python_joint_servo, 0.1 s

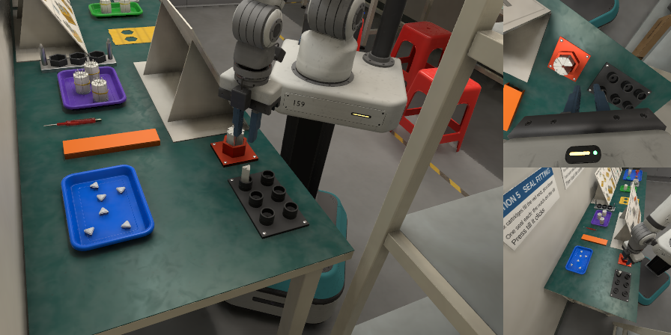R joints 20 18 133 0 29 -3, 410 -132 98, 0 0 -100, 30 95 0, 24. Torso joints 488. Camera 1114 -19 579, -77 -10 -62, -20 97 10
arm.servo_j([0.357, 0.318, 2.317, -0.006, 0.504, -0.046])
arm.gripper.move(0.024)
torso.move(0.488)

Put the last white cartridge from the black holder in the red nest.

arm.servo_j([0.326, 0.344, 2.271, -0.008, 0.524, 0.143])
